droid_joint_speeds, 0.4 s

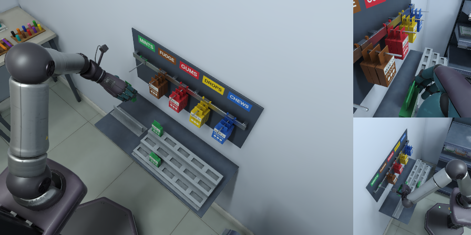R joints -3 34 18 102 113 -67 -4, 572 -14 312, 53 -14 -84, -26 -97 0, 53, tips 15 14 124, 21 82 126, 3 82 126, -13 76 122, -27 77 109. Torso joints 793. Base. Camera 6 -471 1144, 52 20 -83, 42 -91 4

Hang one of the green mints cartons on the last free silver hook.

[-0.07, 0.16, 0.03, -0.35, 0.04, -0.15, -0.15, 0.60, 0.000, 0.000, 0.000, 0.000, 0.000, 0.000, 0.000, 0.000, 0.000, 0.000, 0.000, 0.000, 0.000, 0.000, 0.000, 0.000, 0.000, 0.000, 0.000]
